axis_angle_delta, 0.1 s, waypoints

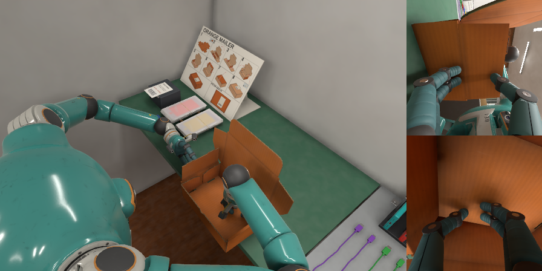R 474 -137 23, 21 3 -98, -29 96 -3, 20, tips 0 -19 145, 12 18 146, -12 18 147. L 436 55 96, -4 -100 -1, -10 0 100, 53, tips 0 38 146, 12 -32 146, -12 -32 147. Base. Camera 84 -443 840, 43 57 -70, 81 -59 2

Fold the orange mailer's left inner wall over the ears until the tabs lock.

right position: 0.0 0.0 -1.2; rotation: -0.99 -0.16 0.01 0.7; gripper: 3.3; thumb: 0.0 0.0 0.0; index: 0.0 2.4 0.6; middle: 0.0 0.1 0.0
left position: 0.1 -0.3 -0.6; rotation: 1.00 0.05 0.06 3.7; gripper: 4.3; thumb: 0.0 -0.7 -0.1; index: 0.0 0.3 0.0; middle: 0.0 0.3 -0.1
base: 0.0 0.0 0.0
